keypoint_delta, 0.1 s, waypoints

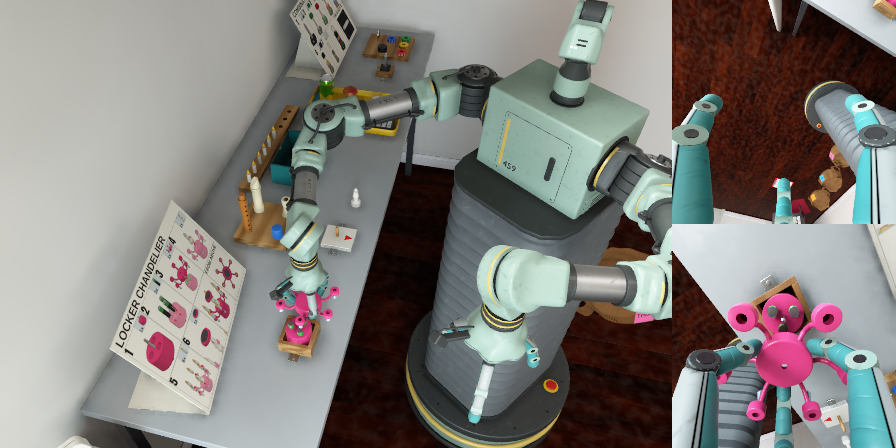R -94 1113 805, -1 100 0, -29 -1 96, 58, tips 0 -36 147, 32 19 146, -33 19 146. L 219 835 467, 0 100 0, -64 0 77, 142, tips 0 82 147, 71 -41 147, -71 -41 147. Base. Camera 1236, -2 72 69, 100 2 0

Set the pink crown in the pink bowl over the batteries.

R489500490498501513506501485t500511497i486492496m514492496 L500500500499500499500500499 B500500500
